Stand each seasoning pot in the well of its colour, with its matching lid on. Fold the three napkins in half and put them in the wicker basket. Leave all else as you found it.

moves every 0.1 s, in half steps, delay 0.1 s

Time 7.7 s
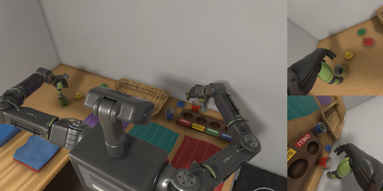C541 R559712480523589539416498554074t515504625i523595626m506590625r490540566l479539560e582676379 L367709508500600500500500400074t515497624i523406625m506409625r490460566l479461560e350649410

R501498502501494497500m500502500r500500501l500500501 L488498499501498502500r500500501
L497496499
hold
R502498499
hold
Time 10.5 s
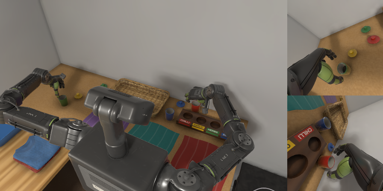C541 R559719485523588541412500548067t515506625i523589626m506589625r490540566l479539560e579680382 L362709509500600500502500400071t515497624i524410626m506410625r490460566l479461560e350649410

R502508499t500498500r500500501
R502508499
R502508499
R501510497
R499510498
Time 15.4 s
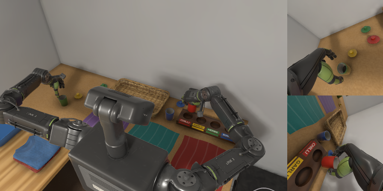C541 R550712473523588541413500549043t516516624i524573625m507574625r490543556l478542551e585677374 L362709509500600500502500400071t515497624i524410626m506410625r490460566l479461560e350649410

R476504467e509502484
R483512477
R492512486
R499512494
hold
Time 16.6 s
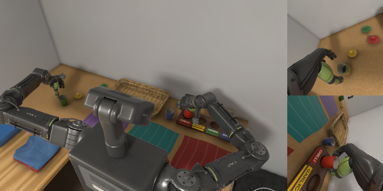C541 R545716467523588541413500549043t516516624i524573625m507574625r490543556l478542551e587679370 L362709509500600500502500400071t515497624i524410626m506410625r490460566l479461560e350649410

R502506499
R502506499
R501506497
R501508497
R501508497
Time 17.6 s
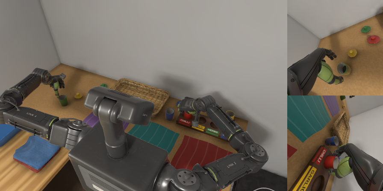C541 R545721467523588541413500549043t516516624i524573625m507574625r490543556l478542551e587681369 L362709509500600500502500400071t515497624i524410626m506410625r490460566l479461560e350649410

R501510497
R501498497
hold
R502498499
hold
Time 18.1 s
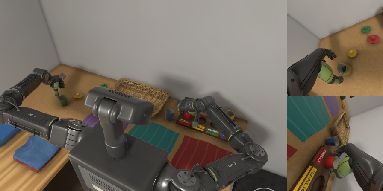C541 R545721467523588541413500549043t515516624i524573625m506574625r490543556l478542551e587681369 L362709508500600500502500400071t515497624i524410626m506410625r490460566l479461560e350649410

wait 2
Rt501513498i499494499m500493498
Rt500501500i500499500m500499500
Rt500498500i500502500m500502500
Rt500496500i500504500m500504500
Rt500492500i500511500m500510500r500499502l500499501
Rt500489500i500513500m500513500r500498504l500498504
Rt500494500i500510500m500509500r500497505l500499503
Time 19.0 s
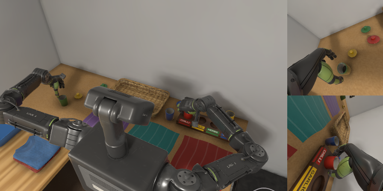C541 R545721467523588541413500549056t515509625i524581626m507581626r490542557l478541551e587681369 L362709509500600500502500400071t515497624i524410626m506410625r490460566l479461560e350649410

Rt500499500i500504500r500499506l501499506
Rl501500503
Rr500500504l500500503
Rl500500502
Rr500500502
Rr500500502
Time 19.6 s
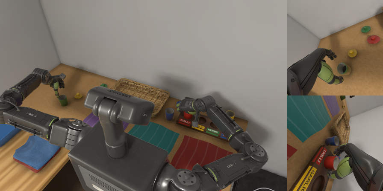C541 R545721467523588541413500549066t515506625i524587626m507588626r490541564l478540557e587681369 L362709509500600500502500400071t515497624i524410626m506410625r490460566l479461560e350649410

Rl500500501
hold
R501494497
R501488497l501499501
R502474499500498500500t500499500i500502500m500501500
R504456498
R516450496t500498500m500502500
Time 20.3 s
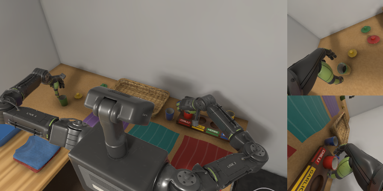C541 R545718467522588541412500548066t515506625i524588626m507588626r490540566l479539560e587680370 L362709509500600500502500400071t515497624i524410626m506410625r490460566l479461560e350649410

R543460491m500501500
R565474490
R576488489
R578496488
R578500488
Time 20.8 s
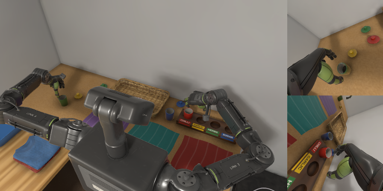C541 R558709466522588542412500548070t515504625i524589626m507589626r490540566l479539560e590677366 L362709509500600500502500400071t515497624i524410626m506410625r490460566l479461560e350649410

R577498491499500498500
R578498490e507492487
R578498488
R578498488
R578498488
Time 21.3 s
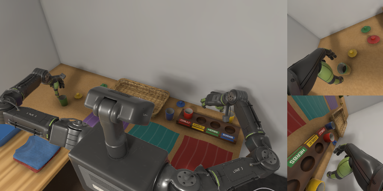C541 R577710463523588541412500548070t515504625i524589626m507589626r490540566l479539560e592676361 L362709509500600500502500400071t515497624i524410626m506410625r490460566l479461560e350649410

R578498488
R570502490
R558512494
R539520497
R520520499
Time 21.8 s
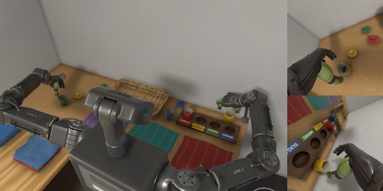C541 R598711461522588542412500548070t515504625i524589626m507589626r490540566l479539560e592677361 L362709509500600500502500400071t515497624i524410626m506410625r490460566l479461560e350649410

R506514499
hold
hold
hold
hold
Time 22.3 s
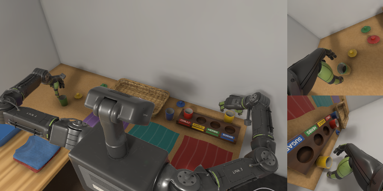C541 R600714461523588541412500548070t515504625i524589626m507589626r490540566l479539560e591678362 L362709509500600500502500400071t515497624i524410626m506410625r490460566l479461560e350649410

R502502499
R501504502
R501508502
R503508501
R503508501
R503508501t500505500i500498500m500497500r500500499l500500499
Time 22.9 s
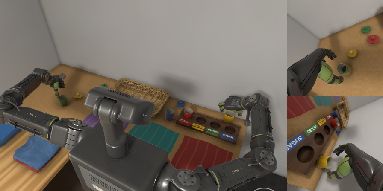C541 R601716462523588541412500548070t515504625i524589626m507589626r490540566l479539560e591679363 L362709509500600500502500400071t515497624i524410626m506410625r490460566l479461560e350649410

R503510501t500499500i500501500m499500500
R503510501t499500500i500500499
R501508502t500498500m500501500
R501508502i500499500l500500501
R500510500498500501500r500500501
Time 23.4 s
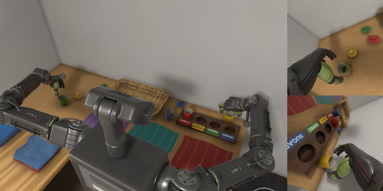C541 R601719463523588541412500548069t515505625i524589625m506589626r490540566l479539559e590680364 L362709509500600500502500400071t515497624i524410626m506410625r490460566l479461560e350649410

R501510497
R501510497
R501510497e501498497
R502508499
R504508498
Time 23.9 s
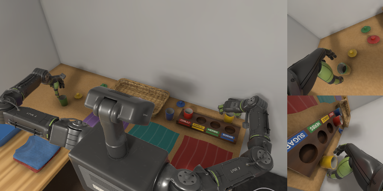C541 R601723463522589541412500548068t515505625i524588625m506589626r490540566l479539560e590681365 L362709509500600500502500400071t515497624i524410626m506410625r490460566l479461560e350649410

R501510497
R501508497
R499506498
R499504498
hold
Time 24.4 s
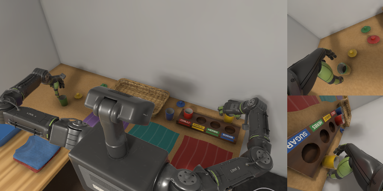C541 R601725463522589541412500548068t515505625i524588625m506589626r490540566l479539560e589682365 L362709509500600500502500400071t515497624i524410626m506410625r490460566l479461560e350649410

hold
Rt500504500i500496500m500495500
Ri500495500
Rm500495500
Rt500504500i500495500m500495500
Rt500504500i500495500m500495500
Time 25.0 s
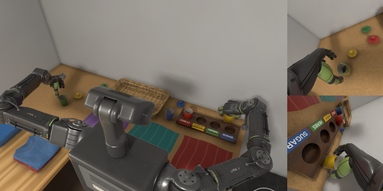C541 R601726463522589541412500548061t515508625i524584625m506584626r490540566l479539560e589682365 L362709509500600500502500400071t515497624i524410626m506410625r490460566l479461560e350649410

Rt500504500i500495500m500495500
Rt500504500i500495500m500495500
Rt500504500i500495500m500494500
Rt500504500i500495500m500494500
Rt500504500i500495500m500494500
